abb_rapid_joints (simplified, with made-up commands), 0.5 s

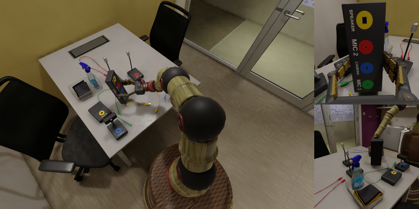R joints 19 24 79 45 97 72 33, 713 43 145, 55 81 -20, 82 -57 -2, 96. Torso joints 244. Base. Head -31 58. Camera 43 154 971, 44 -28 -85, -52 -85 0
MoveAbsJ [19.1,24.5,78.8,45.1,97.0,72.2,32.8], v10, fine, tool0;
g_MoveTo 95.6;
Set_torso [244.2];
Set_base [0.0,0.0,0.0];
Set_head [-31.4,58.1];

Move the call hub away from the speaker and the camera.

MoveAbsJ [20.7,16.0,71.0,50.7,74.3,67.3,47.1], v150, fine, tool0;
g_MoveTo 85.7;
